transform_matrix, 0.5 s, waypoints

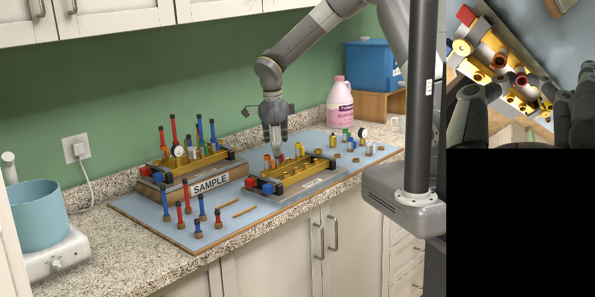R 486 273 1002, 5 -4 -100, 94 -34 6, 14, tips 0 -18 174, 30 107 171, 0 19 177, -30 106 172. Camera -887 789 1502, 92 -23 -31, -27 -96 -9
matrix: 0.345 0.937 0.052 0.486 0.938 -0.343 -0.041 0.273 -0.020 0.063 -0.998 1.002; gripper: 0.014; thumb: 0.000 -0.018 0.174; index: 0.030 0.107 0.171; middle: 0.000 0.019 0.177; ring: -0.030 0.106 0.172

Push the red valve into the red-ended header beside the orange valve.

matrix: 0.346 0.937 0.045 0.482 0.938 -0.344 -0.045 0.271 -0.027 0.058 -0.998 0.986; gripper: 0.000; thumb: 0.000 0.010 0.160; index: 0.030 0.108 0.170; middle: 0.000 -0.026 0.150; ring: -0.030 0.109 0.170
